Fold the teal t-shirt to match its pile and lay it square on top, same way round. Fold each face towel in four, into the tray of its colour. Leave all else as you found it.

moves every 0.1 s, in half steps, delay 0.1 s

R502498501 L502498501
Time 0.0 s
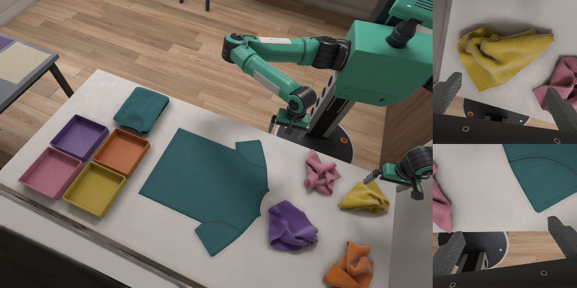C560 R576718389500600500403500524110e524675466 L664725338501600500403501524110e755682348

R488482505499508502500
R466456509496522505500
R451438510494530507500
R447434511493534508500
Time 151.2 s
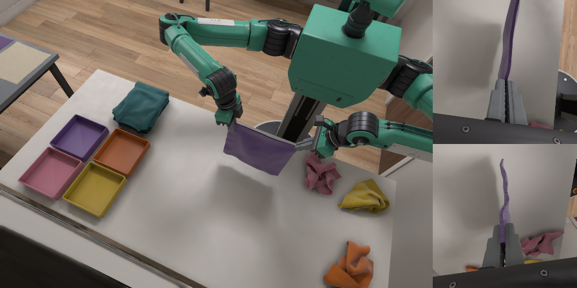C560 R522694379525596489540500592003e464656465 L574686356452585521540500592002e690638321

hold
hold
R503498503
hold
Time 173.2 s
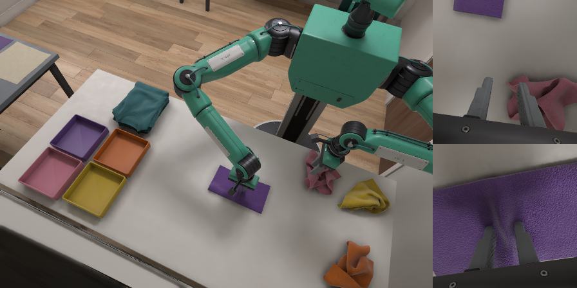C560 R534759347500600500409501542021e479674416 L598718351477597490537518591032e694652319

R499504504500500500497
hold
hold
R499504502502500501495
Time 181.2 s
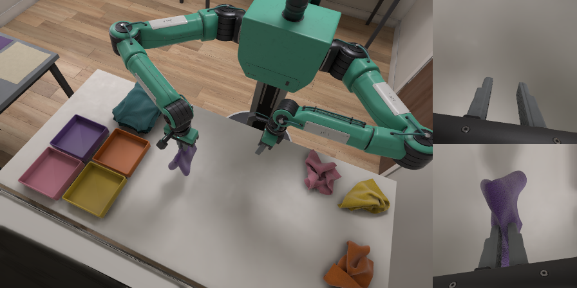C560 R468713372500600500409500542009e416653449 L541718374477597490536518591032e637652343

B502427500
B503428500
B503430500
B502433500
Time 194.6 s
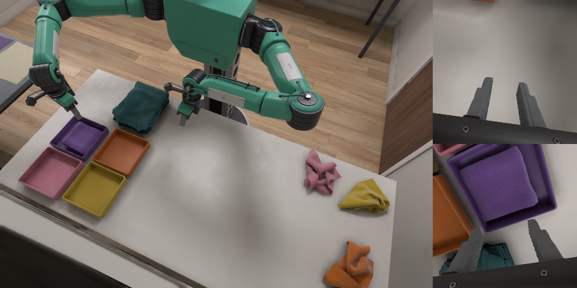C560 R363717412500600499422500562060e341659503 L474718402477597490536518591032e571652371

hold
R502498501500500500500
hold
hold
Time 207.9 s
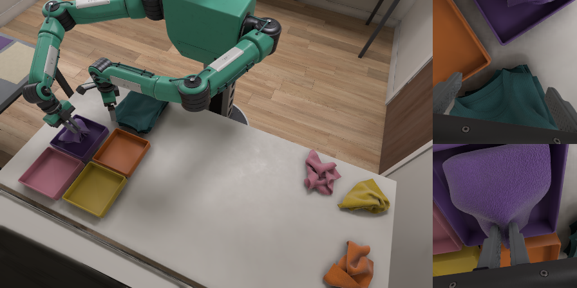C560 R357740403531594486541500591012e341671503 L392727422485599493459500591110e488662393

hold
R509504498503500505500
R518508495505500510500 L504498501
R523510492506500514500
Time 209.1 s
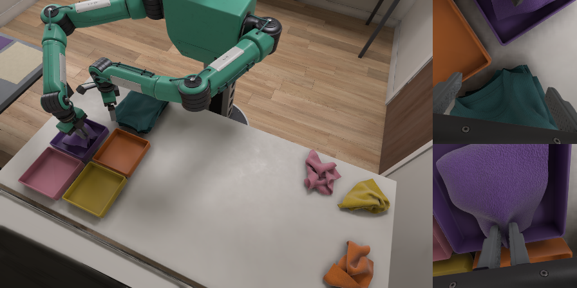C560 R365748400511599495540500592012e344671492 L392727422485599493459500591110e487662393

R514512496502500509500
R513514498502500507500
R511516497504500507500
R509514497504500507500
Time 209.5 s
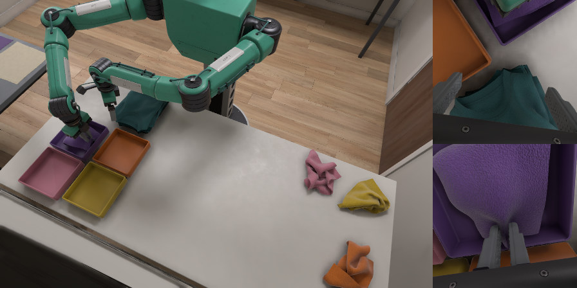C560 R367752399506600497540500591012e345671488 L392727422485599493459500591110e487662393

R506512500502500507500
R503512503501500504500
R501512502501500504500
R502512501503500505500
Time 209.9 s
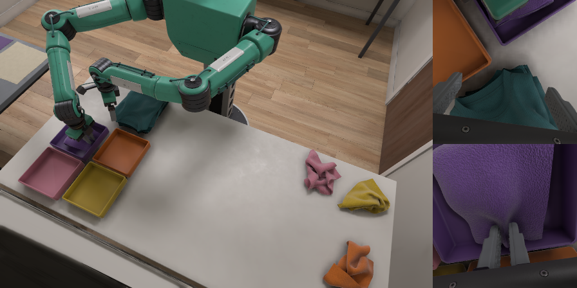C560 R368754399502600499540500591012e346672486 L392727422485599493459500591110e487662393

R504512499503500505507
R504510501
R501508502500500500507
R501506502
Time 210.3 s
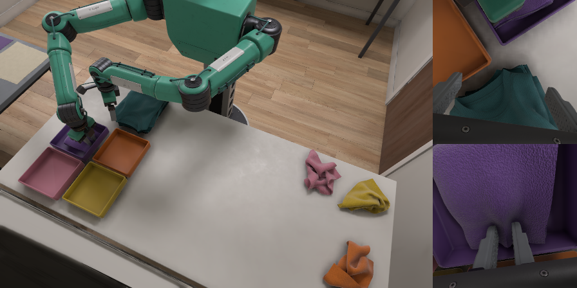C560 R368756398500600500541500591025e346672485 L392727422485599493459500591110e487662393

R501504502500500500506
hold
R502504501500500500507
hold
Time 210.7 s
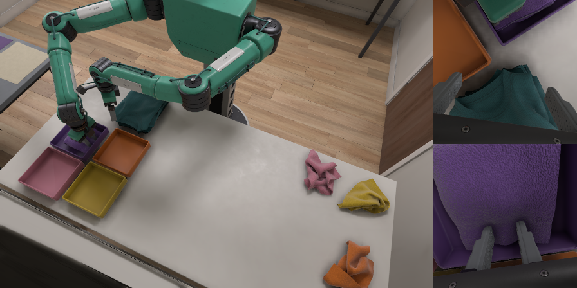C560 R368756398500600500541501591037e346672485 L392727422485599493459500591110e487662393

R501504502
R501500502
R501496502
R504492501
R504486501500500500497
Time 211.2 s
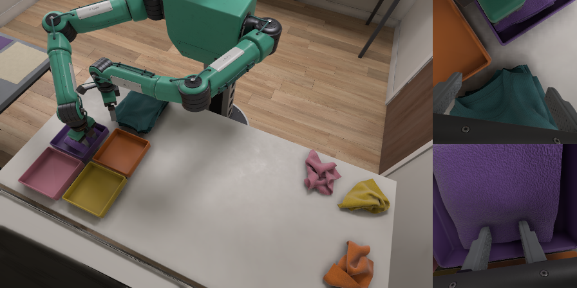C560 R368756398500600500541500591037e346672485 L392727422485599493459500591110e487662393

R504480501
R506480500
R511484497
R518490495
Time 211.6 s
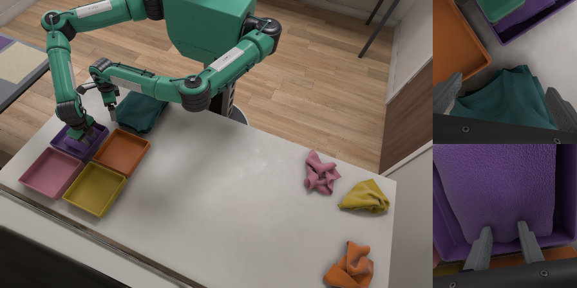C560 R369753398500600500541500591034e346671485 L392727422485599493459500591110e487662393

R514496494
R507498498500500500503
hold
hold
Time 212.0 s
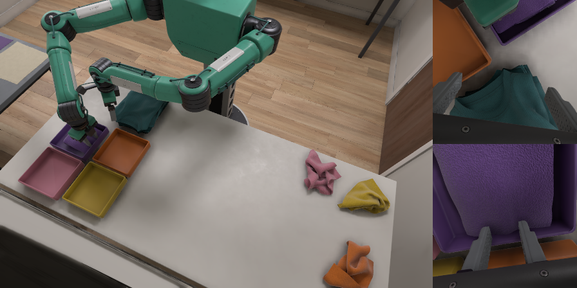C560 R370752397500600500541500591037e346671484 L392727422485599493459500591110e487662393

hold
hold
R504504501
R504510499
R504514499502498501500
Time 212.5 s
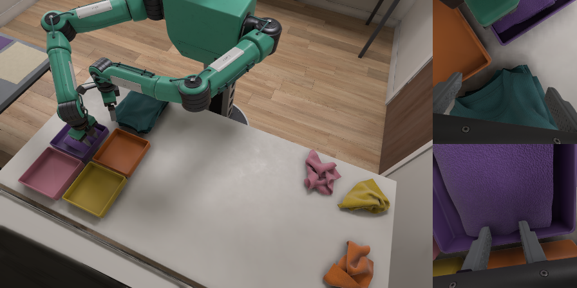C560 R371753397500600500541500591037e347671484 L392727422485599493459500591110e487662393

R504512499
R504510499500500500497
R504508501
R503506503
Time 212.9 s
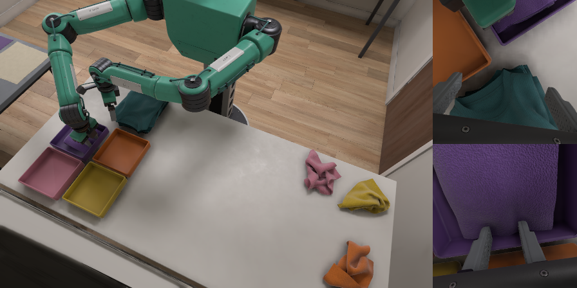C560 R371756397500600500540500592034e347673483 L392727422485599493459500591110e487662393

R503506503
R502508501
R502508501
R504506501500500500503
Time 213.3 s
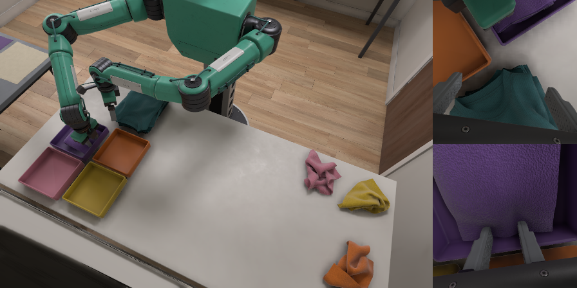C560 R371757397500600500540500592034e347673482 L392727422485599493459500591110e487662393

R504506501500500500503
hold
R502504501500500500497
hold
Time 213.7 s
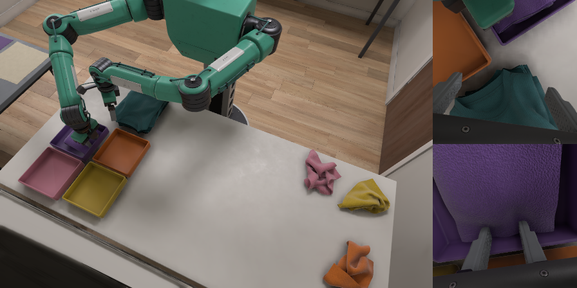C560 R371757397500600500540500592035e347673482 L392727422485599493459500591110e487662393

hold
hold
R501504502500500500496
hold
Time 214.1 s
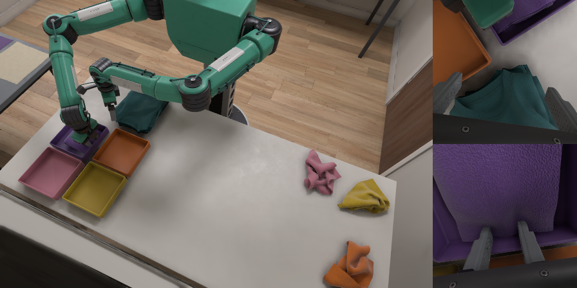C560 R371757397500600501540499592031e347673482 L392727422485599493459500591110e487662393

R501504502500500500496
hold
R502504501498500499497
hold
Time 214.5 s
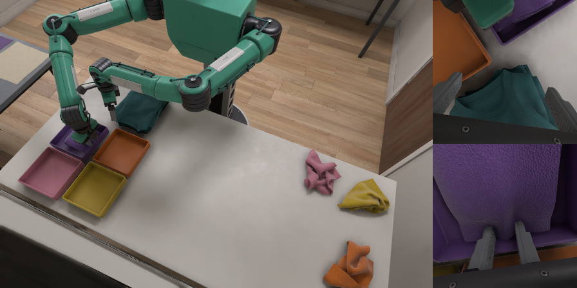C560 R371757397500600501540499592024e347673482 L392727422485599493459500591110e487662393

hold
R502504501500500500496
hold
R501504502500502500497
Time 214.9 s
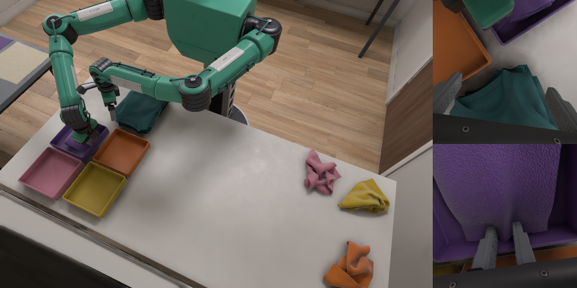C560 R371757397500600501540499592021e347673482 L392727422485599493459500591110e487662393

hold
hold
R502504501500500500496
hold
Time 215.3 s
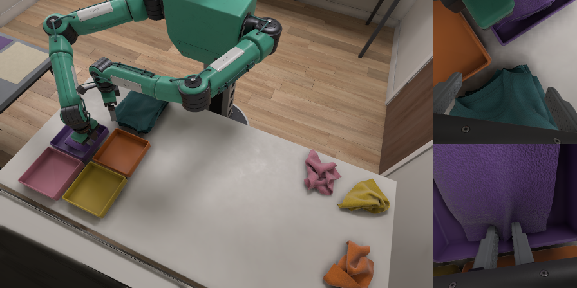C560 R371757397500600501540499591016e347673482 L392727422485599493459500591110e487662393

R502504501500500500497
hold
R502504501498500499496
hold
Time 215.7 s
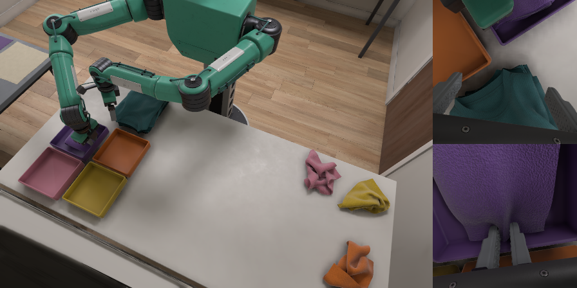C560 R371757397500600501540499592012e347673482 L392727422485599493459500591110e487662393

R501504502500500500497
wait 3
R502504501500500500497
hold
hold
R499496502498500499500
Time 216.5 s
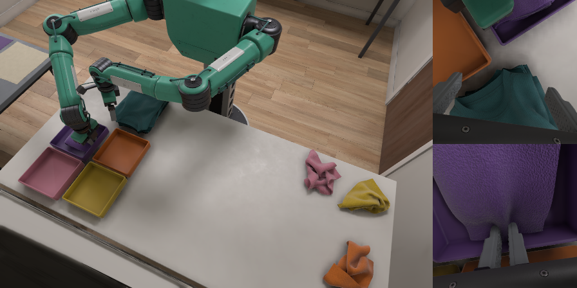C560 R371757397500600501540499592010e347673482 L392727422485599493459500591110e487662393

R499488504497500497500
R497482503497500495500
R499480504497500495500
R499478504
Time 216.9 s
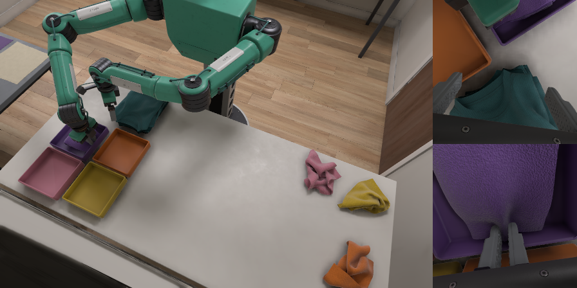C560 R370754397503600499540500592010e346673484 L392727422485599493459500591110e487662393

R499478504497500495500
R495478503498500493500
R491480503498500493500
R490478505496500493500
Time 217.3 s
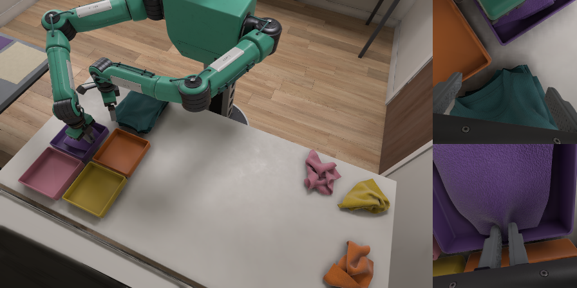C560 R369750398507600497540499592010e345672487 L392727422485599493459500591110e487662393

R489478507496500493500
R491478508496500493500
R492478506498500493500
R492478506498500493500
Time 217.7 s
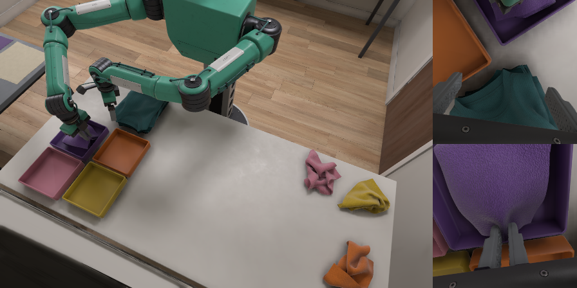C560 R366746399513599495540500592010e344671492 L392727422485599493459500591110e487662393

R490478505496500493500
R488482507497500491500
R487484509495502490500e495496515
R489486509495500490500
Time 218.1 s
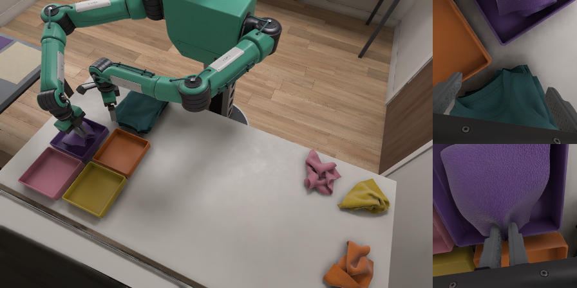C560 R363743400519598492540500592010e343670496 L392727422485599493459500591110e488662393

R488486507495500490500
R488486507495500488500
R487486509495500488500
R487486509495500488500
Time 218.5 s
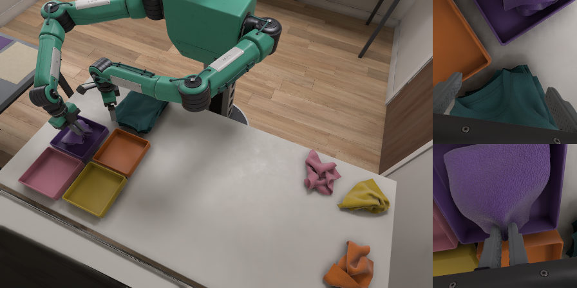C560 R360740402527596488540500592010e342670500 L392727422485599493459500591110e488662393

R489486507497500491500
R494490505497500495500
hold
hold
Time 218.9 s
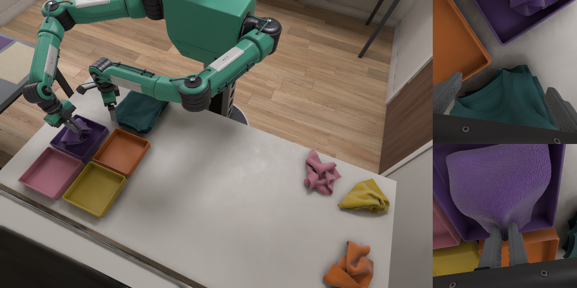C560 R358739403531594486540500592010e341670502 L392727422485599493459500591110e488662393

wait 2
R496484505497500495500 L535490494500508500500e527488479
R489468509495500488500 L568482489500518500500
R486458511496500486500 L587476482499522502500
R489460507495500488500 L586476486500522500500
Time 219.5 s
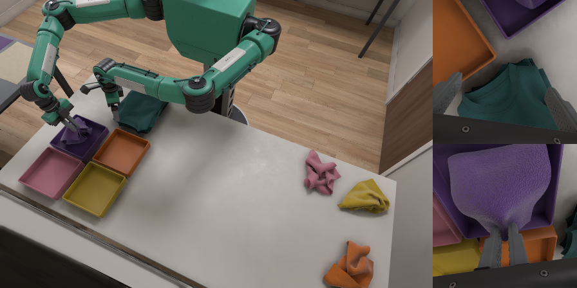C560 R356735404536592484540500592010e341670505 L401725421484599494467500594110e497659386

R487462509493500488500 L584476483500522500500
R485462510494500486500 L582476485500522500500e570488462
R486460511494500486500 L584478485500522500500e573484465
R489460509495500488500 L584480485501520498500
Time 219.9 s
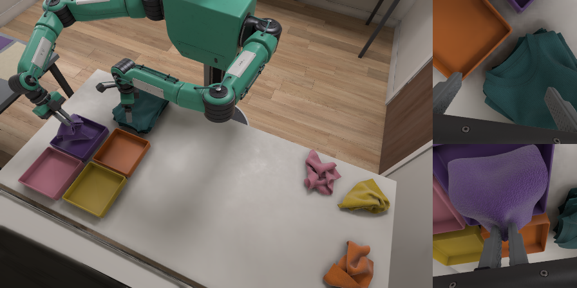C560 R353727405545587481540500592010e340669509 L418720417483598497482500598110e513655377

R491460508497500491500 L583484481501520498500
R496454505496500493500 L582486478500520500500
R501456504497500495500 L580490478500520500500
R501456504497500495500 L580492478500518500500e576496483
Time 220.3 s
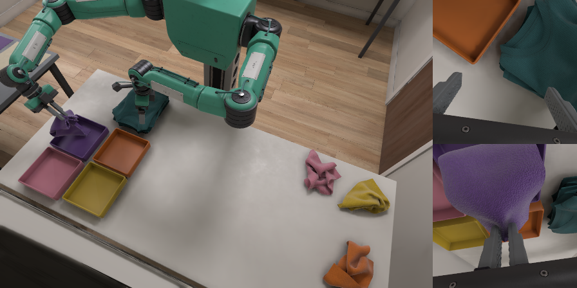C560 R351719407550584478540500592010e340668511 L435717413482598499497500600110e530655372

R498454506497500495500 L580492476500518500500
R498454506497500495500 L582492478500518500500
R500456506499500496500 L580492478501518498500
R499456504497500495500 L580492478499520498500
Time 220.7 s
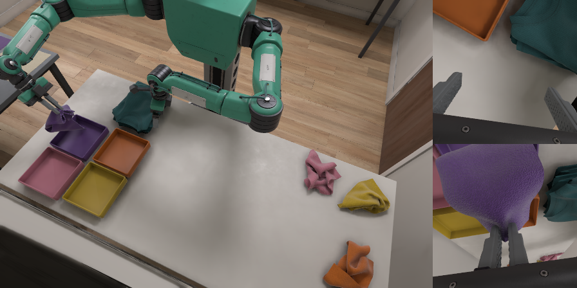C560 R351709408554581477540500592010e340666512 L453716407482598502512500599110e548655369

R499454504498500493500 L580492476498520499500
R501454504497500495500 L580492478500518500500e586500505
R511452505499500496500e501484498 L580492476501516498500e589496508
R520452504 L581494474500514500500
